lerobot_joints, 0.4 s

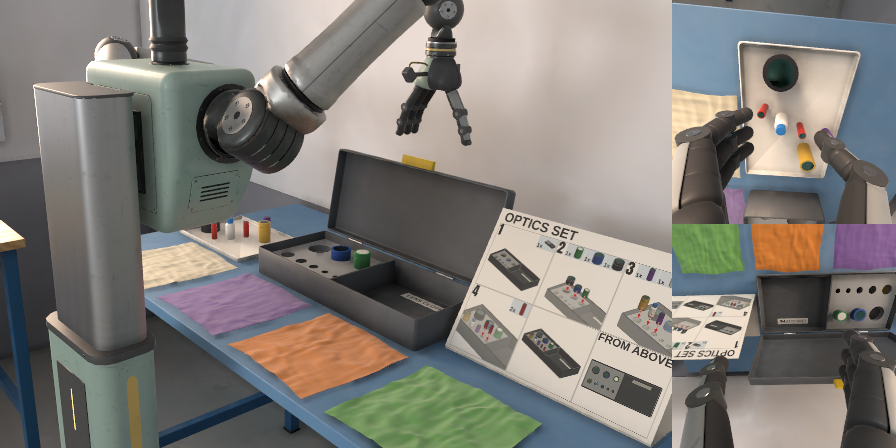R joints -32 146 52 99 -84 44 52, 502 -247 409, 0 0 -100, 0 100 0, 126, tips 0 -75 145, 23 74 147, 0 74 147, -23 74 147. L joints 119 66 -131 93 -75 11 -69, 495 489 136, 0 0 -100, 100 -5 0, 70, tips 0 45 145, 23 -43 146, 0 -43 146, -23 -43 147. Torso joints 788. Base. Camera -597 -1107 647, 66 69 -30, 73 -69 2
{"right_j1.pos": -32.2, "right_j2.pos": 146.4, "right_j3.pos": 51.9, "right_j4.pos": 99.4, "right_j5.pos": -83.7, "right_j6.pos": 44.5, "right_j7.pos": 52.1, "right_grip.pos": 100, "right_thumb_x.pos": 0.0, "right_thumb_y.pos": -75.3, "right_thumb_z.pos": 145.1, "right_index_x.pos": 23.0, "right_index_y.pos": 73.6, "right_index_z.pos": 146.7, "right_middle_x.pos": 0.0, "right_middle_y.pos": 73.6, "right_middle_z.pos": 146.7, "right_ring_x.pos": -23.0, "right_ring_y.pos": 73.6, "right_ring_z.pos": 146.7, "left_j1.pos": 119.1, "left_j2.pos": 66.4, "left_j3.pos": -131.4, "left_j4.pos": 92.9, "left_j5.pos": -75.0, "left_j6.pos": 10.8, "left_j7.pos": -69.2, "left_grip.pos": 56, "left_thumb_x.pos": 0.0, "left_thumb_y.pos": 44.6, "left_thumb_z.pos": 144.9, "left_index_x.pos": 23.0, "left_index_y.pos": -43.3, "left_index_z.pos": 146.4, "left_middle_x.pos": 0.0, "left_middle_y.pos": -43.2, "left_middle_z.pos": 146.3, "left_ring_x.pos": -23.0, "left_ring_y.pos": -43.1, "left_ring_z.pos": 146.9, "t1.pos": 787.7, "forward.pos": 0.0, "left.pos": 0.0, "turn_left.pos": 0.0}

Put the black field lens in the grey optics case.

{"right_j1.pos": -32.3, "right_j2.pos": 146.4, "right_j3.pos": 51.9, "right_j4.pos": 99.3, "right_j5.pos": -83.7, "right_j6.pos": 44.5, "right_j7.pos": 52.0, "right_grip.pos": 100, "right_thumb_x.pos": 0.0, "right_thumb_y.pos": -75.3, "right_thumb_z.pos": 145.1, "right_index_x.pos": 23.0, "right_index_y.pos": 73.6, "right_index_z.pos": 146.8, "right_middle_x.pos": 0.0, "right_middle_y.pos": 73.6, "right_middle_z.pos": 146.8, "right_ring_x.pos": -23.0, "right_ring_y.pos": 73.6, "right_ring_z.pos": 146.8, "left_j1.pos": 117.2, "left_j2.pos": 68.8, "left_j3.pos": -132.8, "left_j4.pos": 84.3, "left_j5.pos": -74.0, "left_j6.pos": 11.1, "left_j7.pos": -79.3, "left_grip.pos": 56, "left_thumb_x.pos": 0.0, "left_thumb_y.pos": 44.4, "left_thumb_z.pos": 144.9, "left_index_x.pos": 23.0, "left_index_y.pos": -42.9, "left_index_z.pos": 146.4, "left_middle_x.pos": 0.0, "left_middle_y.pos": -43.6, "left_middle_z.pos": 146.3, "left_ring_x.pos": -23.0, "left_ring_y.pos": -43.0, "left_ring_z.pos": 146.9, "t1.pos": 787.7, "forward.pos": -0.1, "left.pos": 0.0, "turn_left.pos": 0.0}
